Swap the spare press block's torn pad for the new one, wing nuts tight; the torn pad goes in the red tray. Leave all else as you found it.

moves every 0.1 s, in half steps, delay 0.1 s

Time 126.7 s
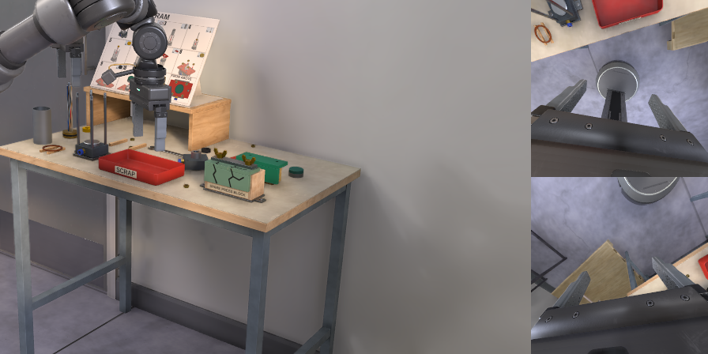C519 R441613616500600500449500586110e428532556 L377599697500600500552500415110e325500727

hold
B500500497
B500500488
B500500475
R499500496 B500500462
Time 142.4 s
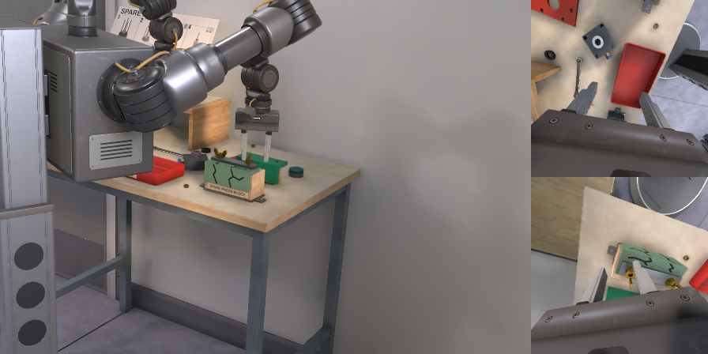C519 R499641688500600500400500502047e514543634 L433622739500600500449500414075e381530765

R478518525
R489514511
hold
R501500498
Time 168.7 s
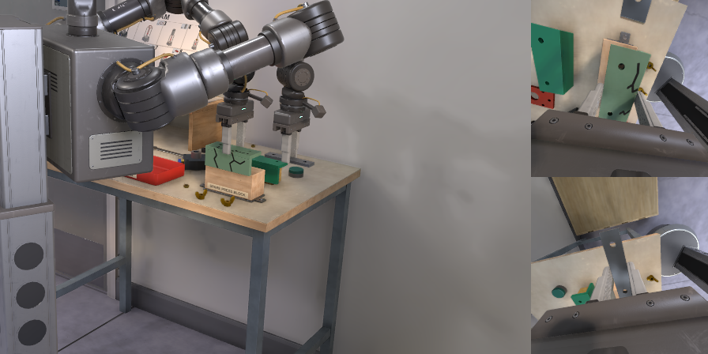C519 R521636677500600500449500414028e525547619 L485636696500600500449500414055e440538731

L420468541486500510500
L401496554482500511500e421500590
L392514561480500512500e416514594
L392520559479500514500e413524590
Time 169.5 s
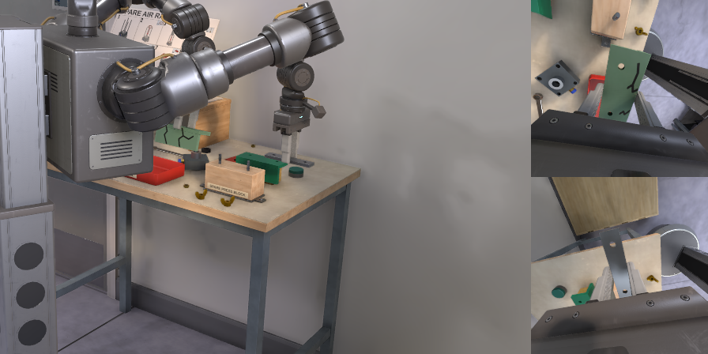C519 R521636677500600500449500414028e525547619 L447631716486596476450472418055e406539762

L395520556480502512500
L407534548484502511500
L428550538488500509500e443562534
L455570525491500506500e476574527
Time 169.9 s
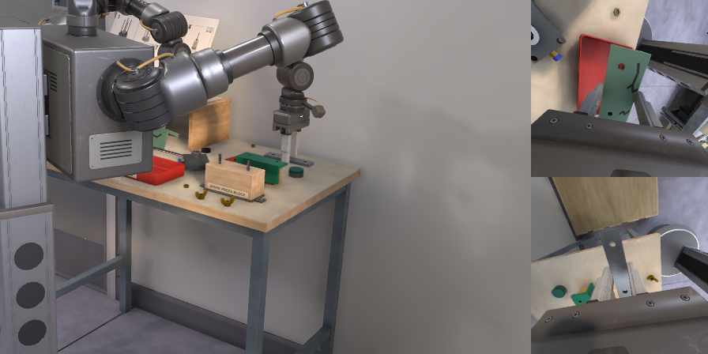C519 R521636677501600500449500414028e525547619 L425636727478590463452457423055e386547773

L480582512e501576520
L494574502501500502500e516564512
L499558498
L502538499
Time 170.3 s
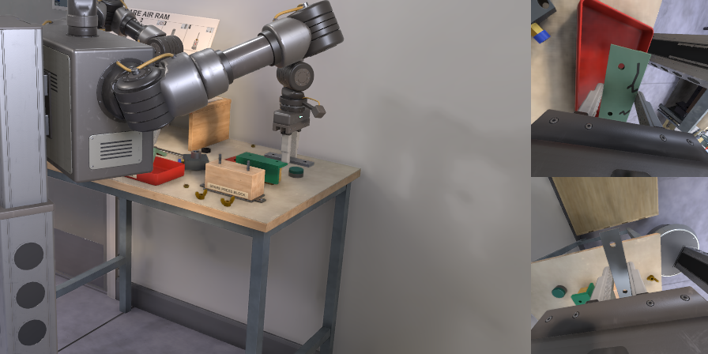C519 R521636677501600500449500414028e525547619 L419652731475588460454453425055e383562778

L500522500
L500510500
hold
hold
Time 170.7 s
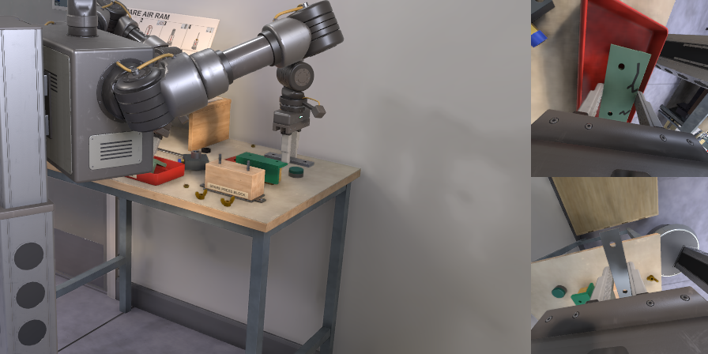C519 R521636677501600500449500414028e525547619 L419659731476588460454453425055e385566778

hold
hold
L498500499500500500515
hold
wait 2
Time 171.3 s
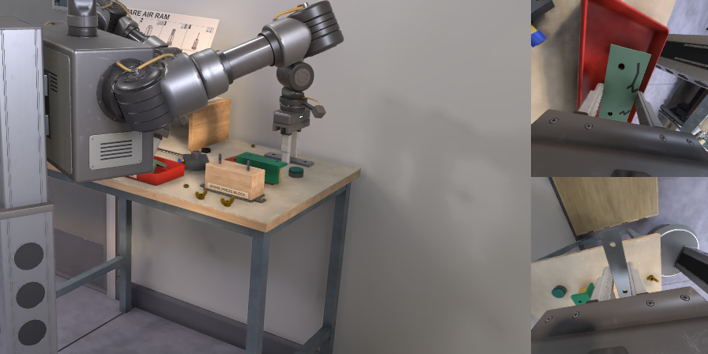C519 R521636677501600500449500414028e525547619 L419659731476588460454453425056e385567778

hold
hold
hold
hold
L502488499503500497500
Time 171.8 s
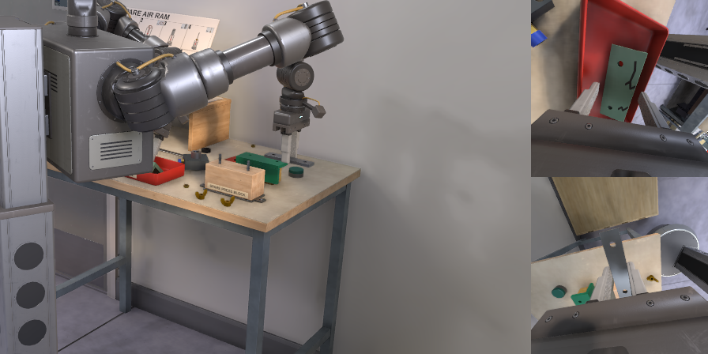C519 R521636677501600500449500414028e525547619 L419659731476588460454453425070e385566778

L502472501509500494500
L501454504516500491500
L503440503520500488500
L519434503523500485500
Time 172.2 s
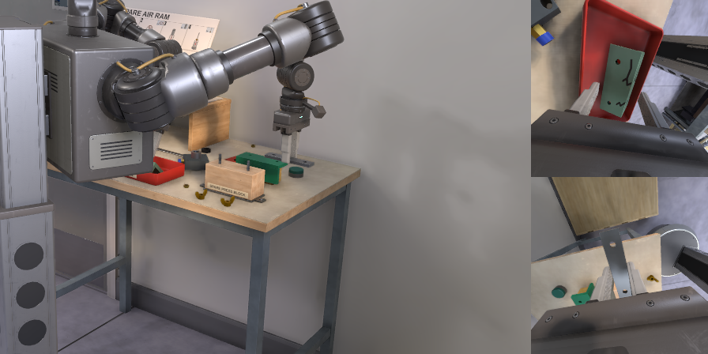C519 R521636677500600500449500414028e525547619 L419653731479592466452460422070e383562778

L540442502521500486505e518444481
L577464500518500491500e562454475
L607486498513500494500e595472470
L623500495509500495500e606488465
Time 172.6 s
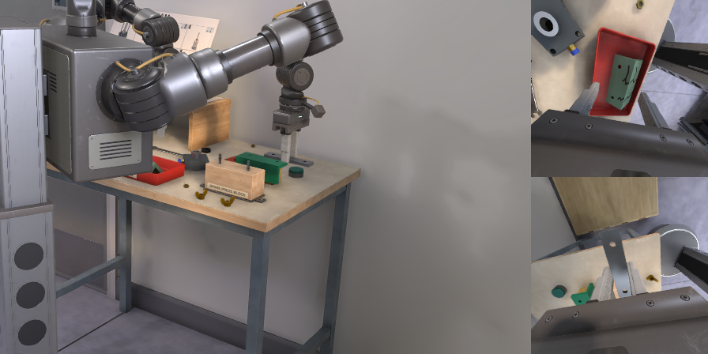C519 R521636677501600500449500414028e525547619 L428641732489597481449478417072e387551774

L625502495509500494500e601494460
L623504493509500494500e596498457
L621504494509500494500e595500451
L621504494509500494500e592502444
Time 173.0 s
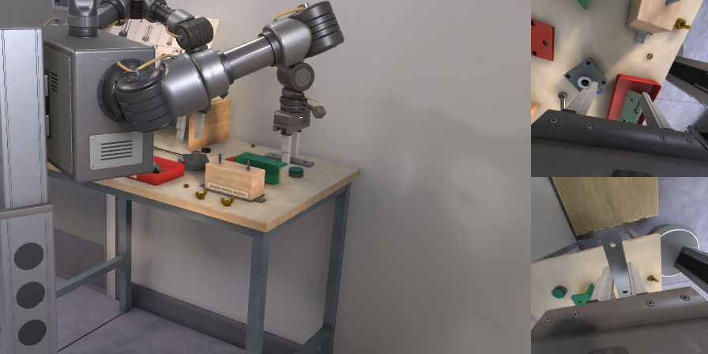C519 R521636677501600500449500414028e525547619 L455642731492599488449485416075e410549766

L625506495511500493500
L626506497511500493500
L621504496509500494500
L611504495509500494500
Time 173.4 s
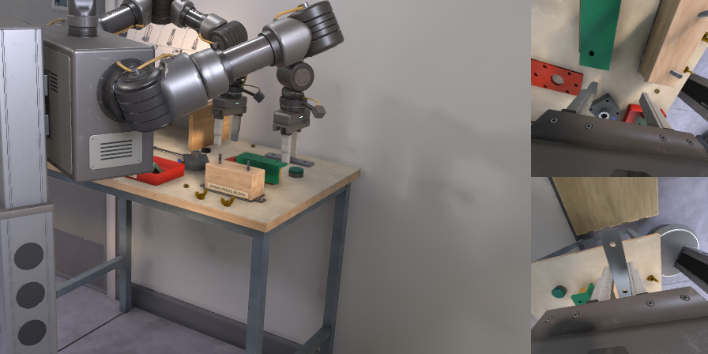C519 R521636677501600500449500414028e525547619 L482642730496600494448493415075e430550752

L595502497507500494500
L568502500505500495500
L544502501
L519502503503500497500
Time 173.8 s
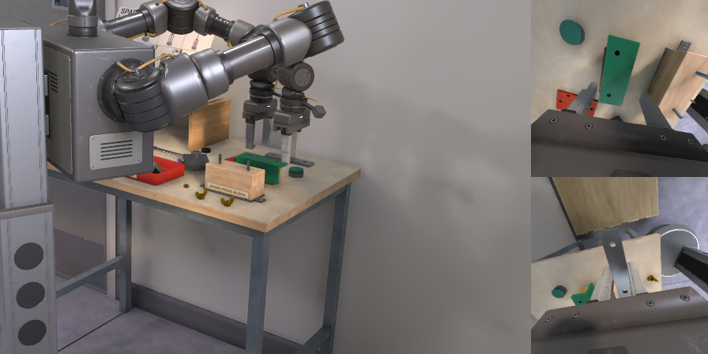C519 R521636677501600500449500414028e525547619 L502643729499600499448498415075e444554737

hold
L500500500
hold
hold
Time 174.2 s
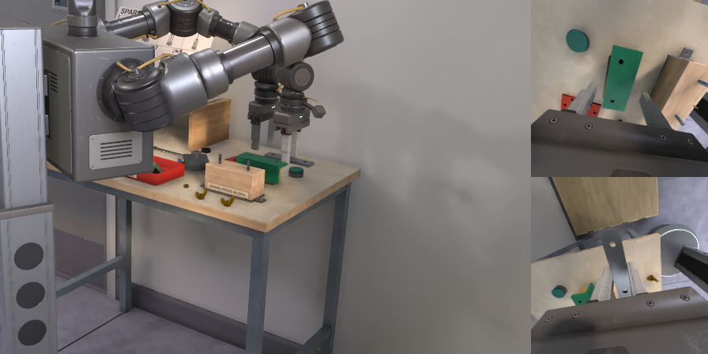C519 R521636677501600500449500414028e525547619 L505643729500600500448500415075e445555735

hold
L498514501
L498528501
L498536501500498500500
L500536500e504518501
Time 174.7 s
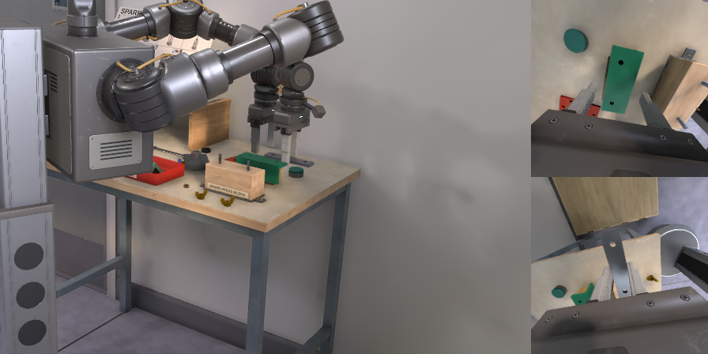C519 R521636677501600500449500414028e525547619 L505646729500600500448500415075e446557736

L500534500
L498526499
L498514499
hold
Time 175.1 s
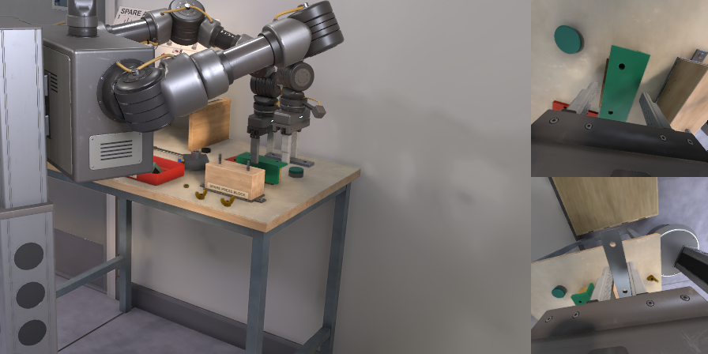C519 R521636677501600500449500414028e525547619 L505653729500600500449500414075e447561736

hold
L500498500500500500460
L500498500500500500460
L500500500500500500460
L500500500500500500460
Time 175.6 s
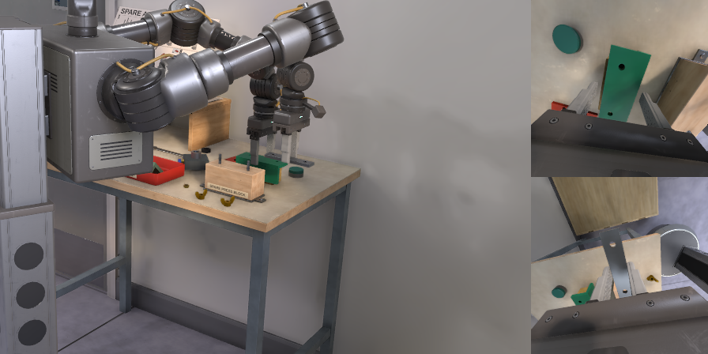C519 R521636677501600500449500414028e525547619 L505654729500600500449500414070e447561736

L500500500500500500460
L499500498500500500490
L499500498500500500490
L498500501500500500490
hold
hold
L500500500
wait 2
L500480500
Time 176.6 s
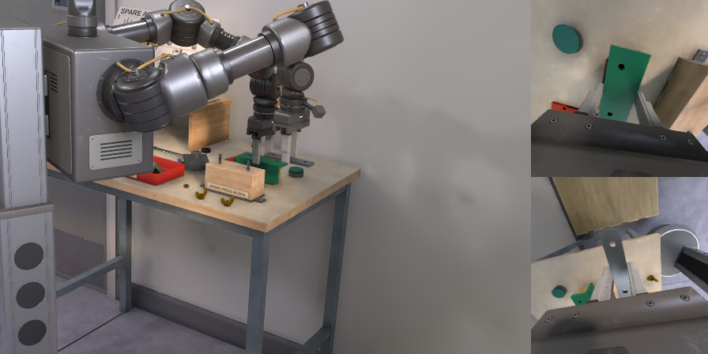C519 R521636677501600500449500414028e525547619 L505654729500600500449500414055e447561736

L500456500
L499426498
L496402495
L486396479
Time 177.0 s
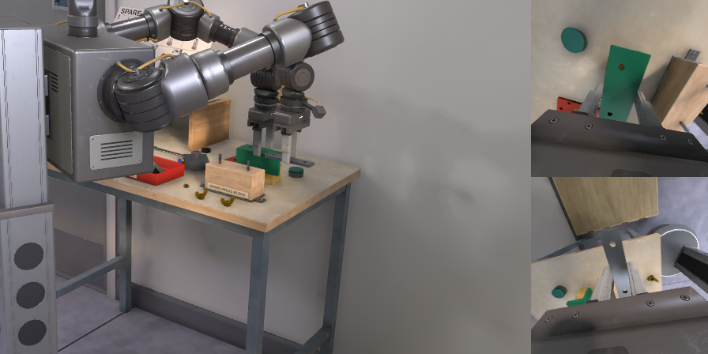C519 R521636677500600500449500414028e525547619 L505645729500600500449500414055e445556736

L474408459e475430492
L459440432e475446499
L445472411e479468506
L440492400e487484506
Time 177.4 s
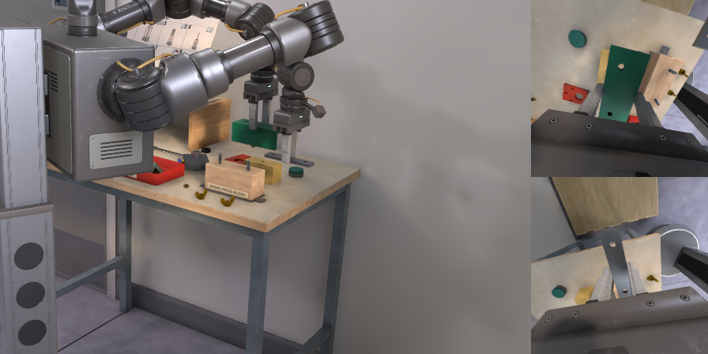C519 R521636677500600500449500414028e525547619 L500627720501600501449501414055e440542735

L440498400e494480493
L443510406e500480484
L451522418e508496483
L470546452e517522493
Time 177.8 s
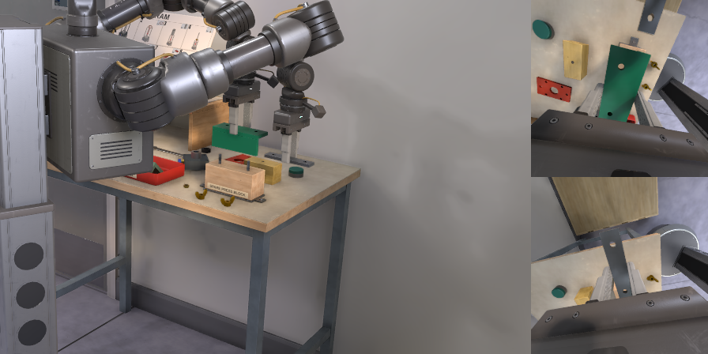C519 R521636677500600500449500414028e525547619 L487627700501600501449501414055e439538733

L494566491e520542505
L505562511e517542510
L508540512e510528508
L504518507e504514505
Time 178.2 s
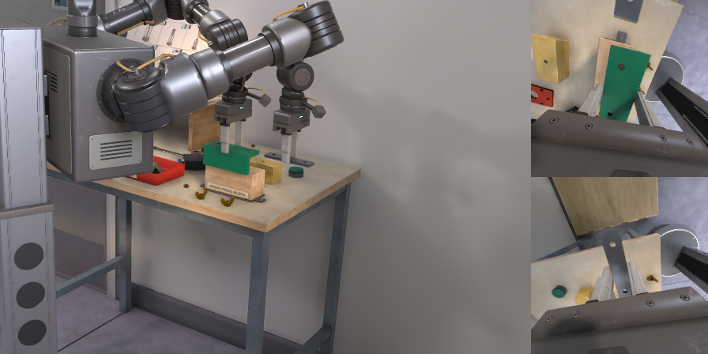C519 R521636677501600500449500414028e525547619 L484638695500600500449500414055e442544733

Le500502500
L499498498500500500500
hold
hold
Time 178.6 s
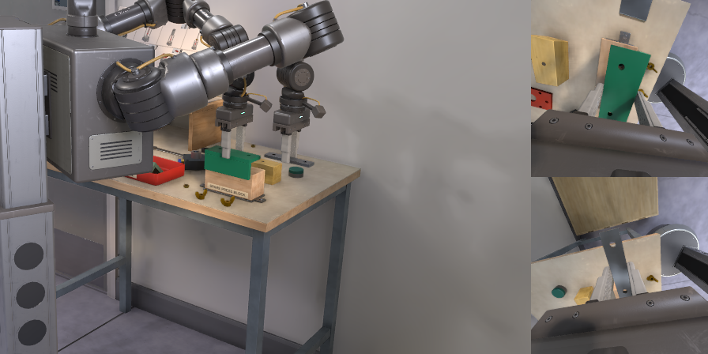C519 R521636677501600500449500414028e525547619 L485641695500600500449500414055e443546734

L501502502
L501506502
L501510502
L500510500
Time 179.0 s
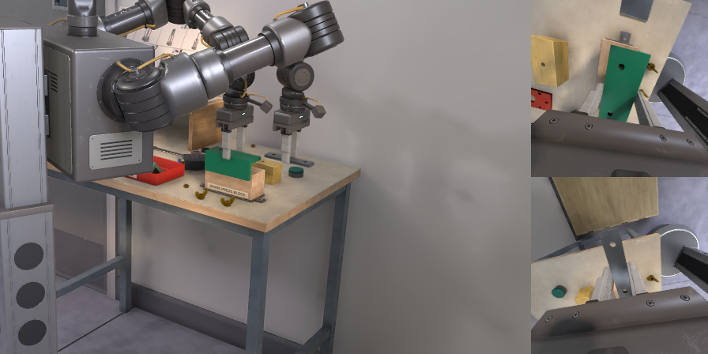C519 R521636677501600500449500414028e525547619 L485642696500600500449500414055e443547734

L500510500
L500510500
L498510501
L498510501
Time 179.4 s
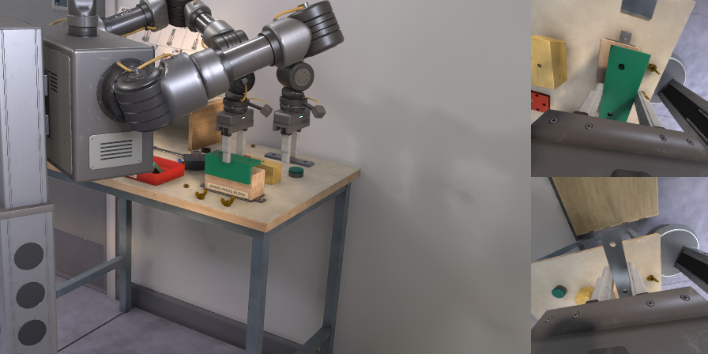C519 R521636677501600500449500414028e525547619 L485644696500600500449500414055e444549734

L500508500
L500508500
L500510500
L500510500
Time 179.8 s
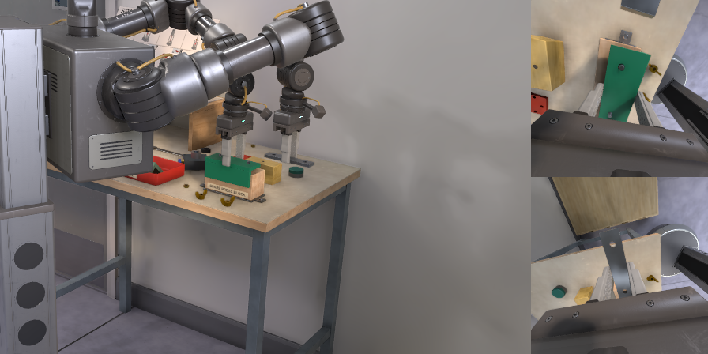C519 R521636677501600500449500414028e525547619 L485646696500600500449500414055e444550734

L500510500
L498510501
hold
hold
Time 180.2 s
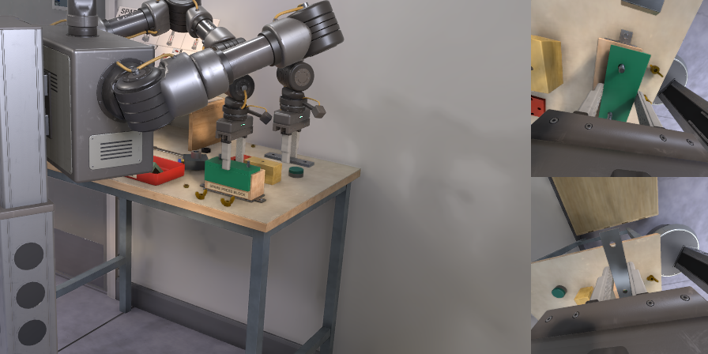C519 R521636677501600500449500414028e525547619 L485649696500600500449500414055e445552734

L500502500500500500515
hold
hold
hold
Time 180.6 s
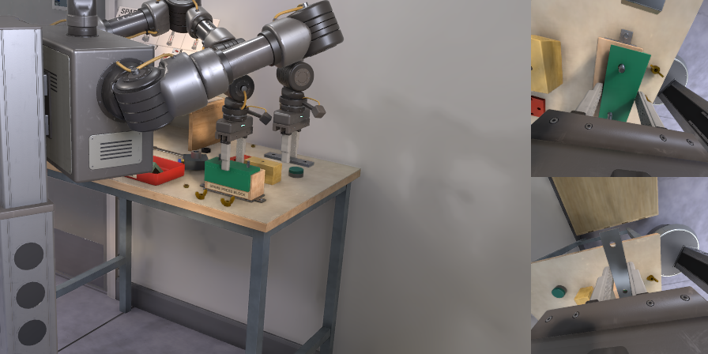C519 R521636677501600500449500414028e525547619 L485649696500600500449500414066e445552734

hold
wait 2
L498480501
L496458501
L488432509
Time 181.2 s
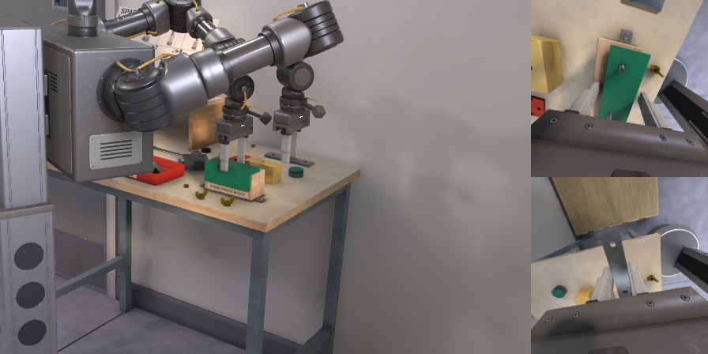C519 R521636677501600500449500414028e525547619 L485648696500600500449500414070e445551734

L474422519
L447442541e441450543
L422470563e427466566
L412484572e421482574
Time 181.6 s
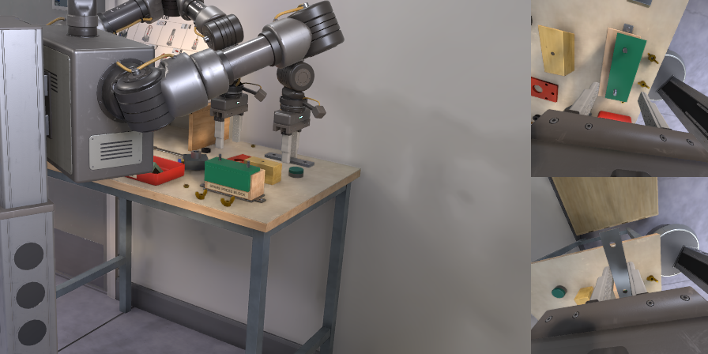C519 R521636676500600500449500414028e525547619 L479634701501600500449501414070e436541739

R497498503 L410488574e414488573
R484500509 L410490572e411492568
R464500520 L411490570e405494563
R437500536 L412488572e400496558
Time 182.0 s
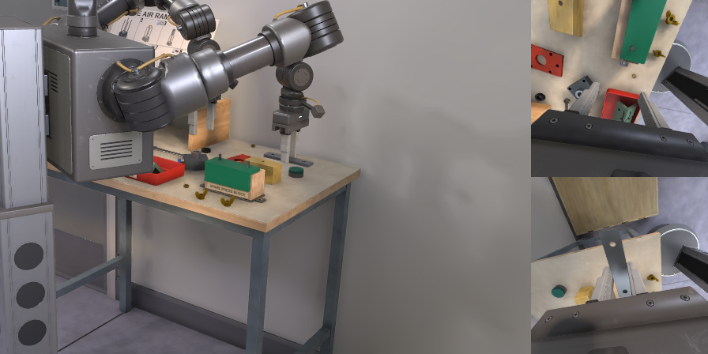C519 R520636678500600500448500414028e525547619 L460631716501600500449500414070e417538755

R418500549 L410488572e394500552
R406502557 L413490569e394504544
R404504557 L422492563e400508536
R409502554501500502500 L442492547e424506525
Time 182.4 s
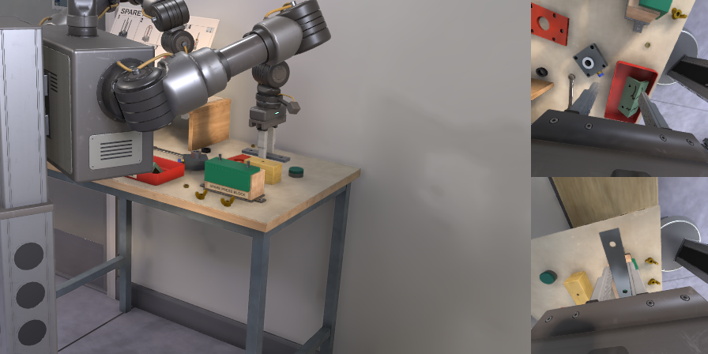C519 R504637687501600500449500414028e518548631 L441629732501600500449500414070e394538767

R420504547 L462494529
R446514531 L481498514
R473520516
R491514505
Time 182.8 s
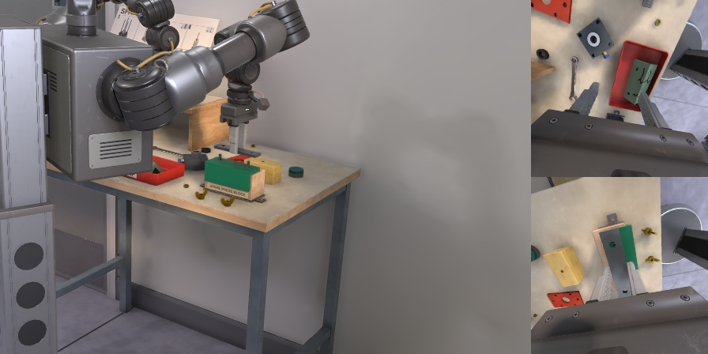C519 R487639697500600500448500414028e509550644 L431628739501600500449500414070e382540771

hold
hold
hold
R500498500
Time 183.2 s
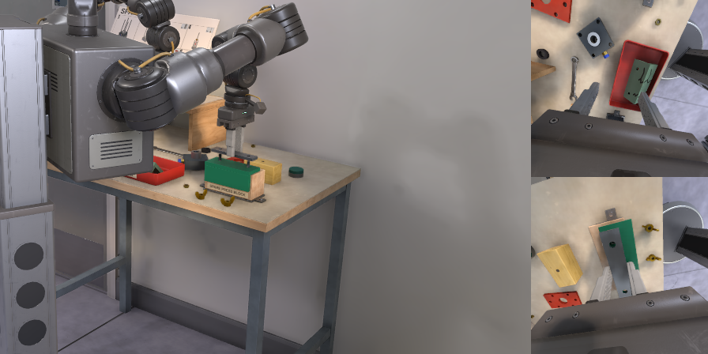C519 R486641698500600500448500414028e509551645 L431628739500600500449500414070e382539770

hold
R502500499
R501504498
R501508498
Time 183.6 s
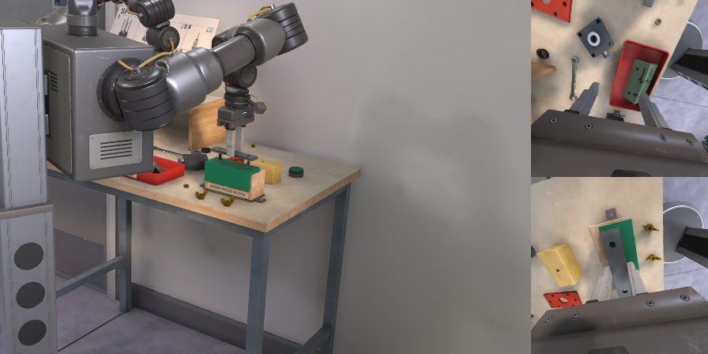C519 R486641698500600500449500414028e509551645 L431628739500600500449500414070e382539770

R500510500
R500510500
R500510500
R500510500
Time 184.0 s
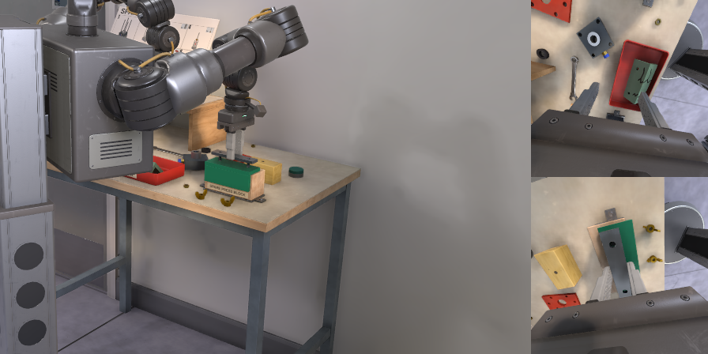C519 R486643698500600500449500414028e509553645 L431628739500600500449500414070e382539770

R500510500
R500510500
R500510500
R500506500
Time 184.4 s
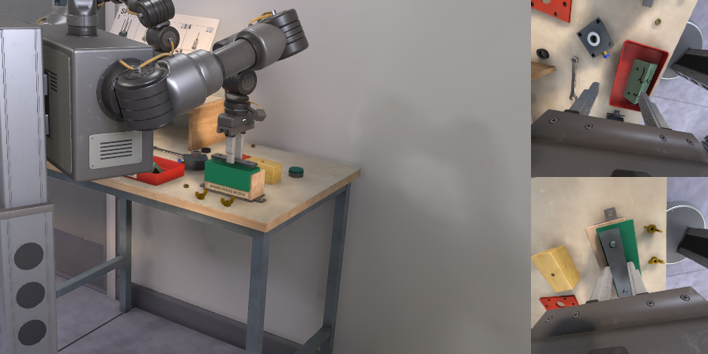C519 R486646698500600500449500414028e510555646 L431628739500600500449500414070e382539770

R500502500
hold
hold
R500502500500500500514
hold
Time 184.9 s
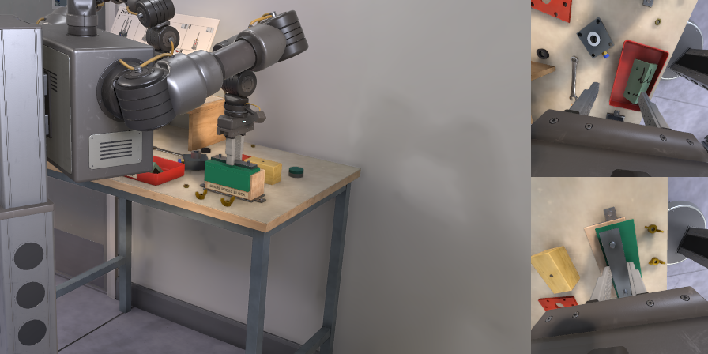C519 R486647698500600500448500414028e510556646 L431628739500600500449500414070e382539770

hold
hold
hold
hold
R499480498
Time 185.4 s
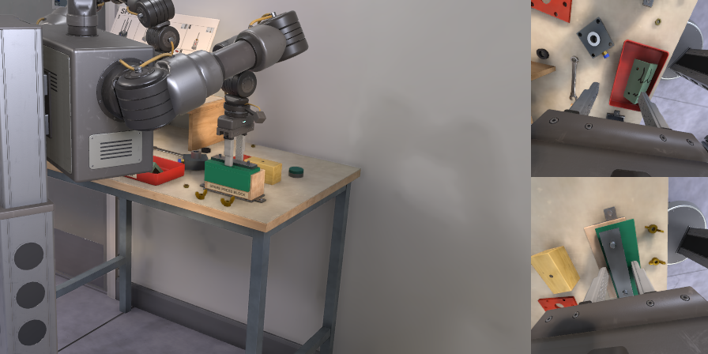C519 R486647698500600500449500414042e510556646 L431628739500600500449500414070e382539770

R499460498500496500500
R492452492500480500500
R477456485500462500500
R468472480500442500500e488462493
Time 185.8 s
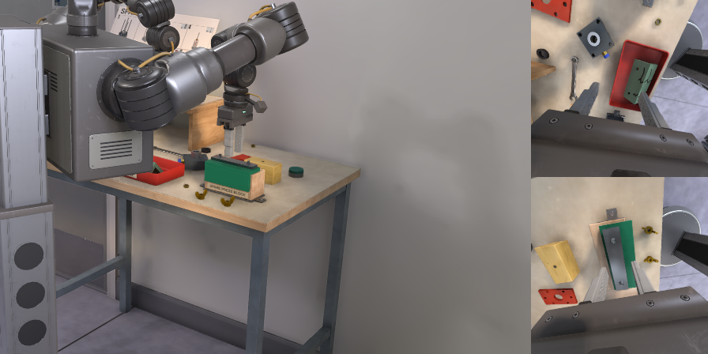C519 R484639697500600500458500409042e509551644 L431628739500600500449500414070e382539770

R460490476500426500500e486468495
R457498472498418501500
R457500470498418501500
R457500470500418500500
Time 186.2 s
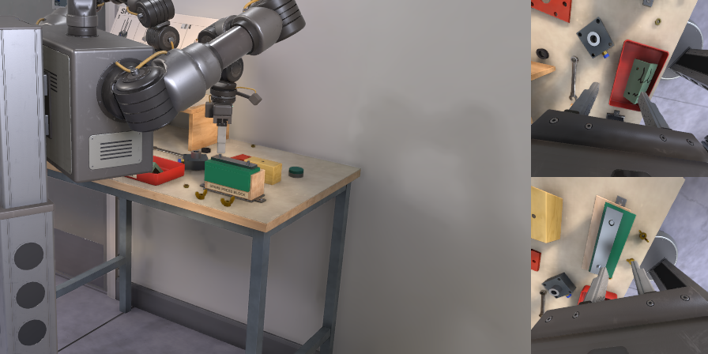C519 R476637691500600500512500401042e507544643 L431628739500600500449500414070e382540770

R459504472500420500500
R465528477500430500500
R472556481499444502500
R484580488499468502500e499550527
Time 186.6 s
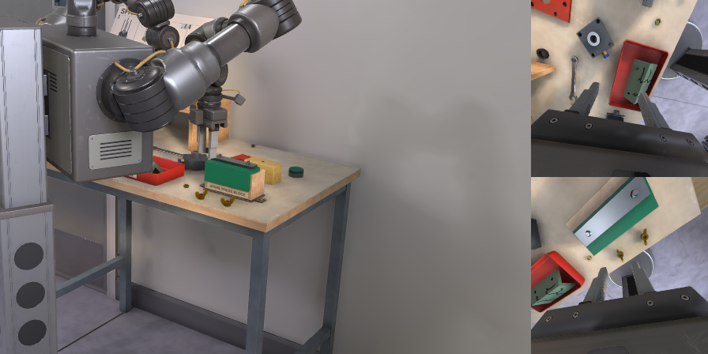C519 R468641686501600500563500422042e504543644 L431628739500600500449500414070e382539770

R495590497e500560529
R500574500
R499550498
R500524500502500499500
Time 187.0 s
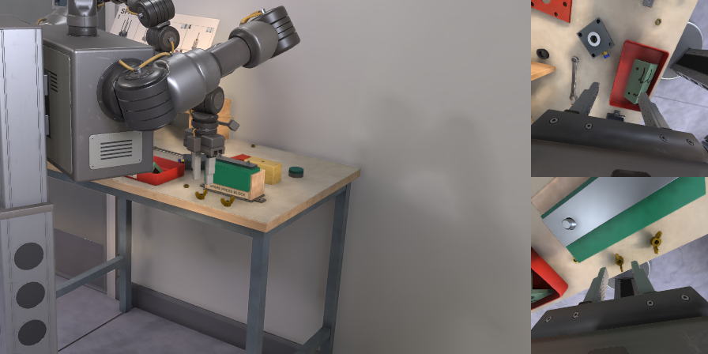C519 R466657685500600499569500428042e505554650 L431628739500600500449500414070e382539770

hold
hold
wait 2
R498516499
R497532497
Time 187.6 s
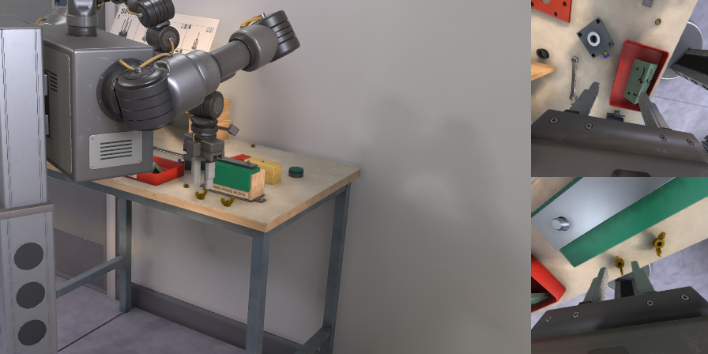C519 R466659685500600500570500428042e505557651 L431628739500600500449500414070e382539770

R497538497
R499532498
R500520500
R500506500
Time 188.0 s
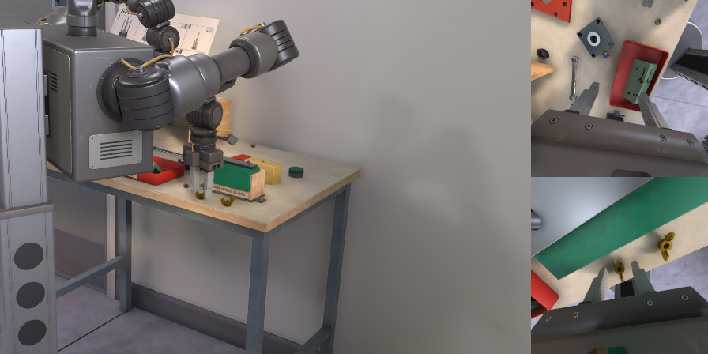C519 R466667684500600500569500428042e505563652 L431628739500600500449500414070e382539770

hold
R499500498500500500460
hold
hold
hold
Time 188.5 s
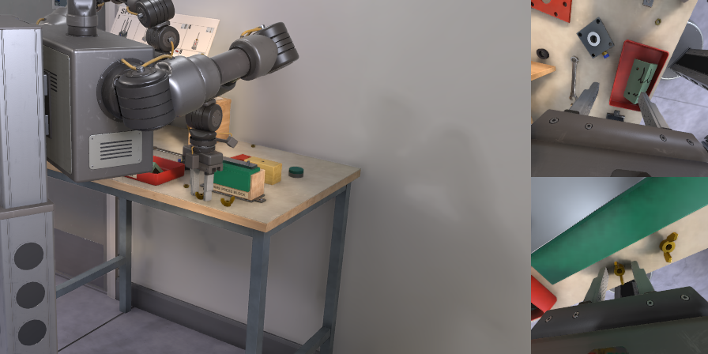C519 R466668684500600500569500428041e505563653 L431628739500600500449500414070e382539770

hold
hold
hold
hold
R500480500
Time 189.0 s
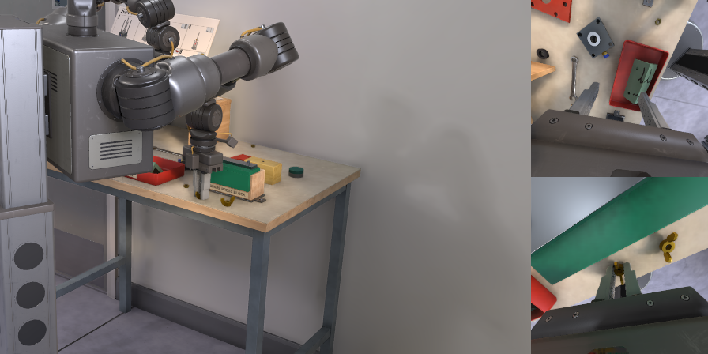C519 R466668684500600500569500428017e505563653 L431628739500600500449500414070e382539770

R500456500
R500428500
R500406500e492422477
R501392502498494501500
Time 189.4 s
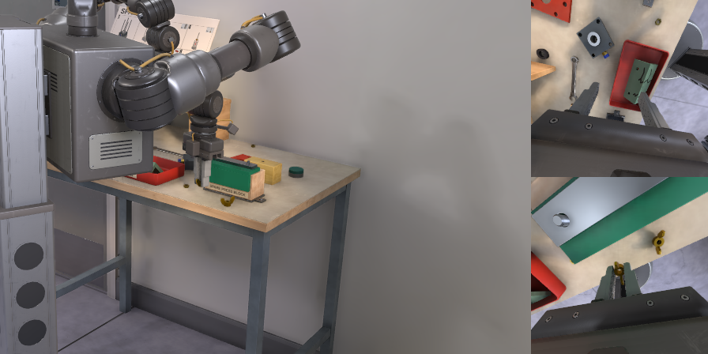C519 R466656685500600500569500428017e505557650 L431628739500600500449500414070e382539770

R502396506498482501500
R509428518500456500500
R516464529500430500500
R520488534500416500500
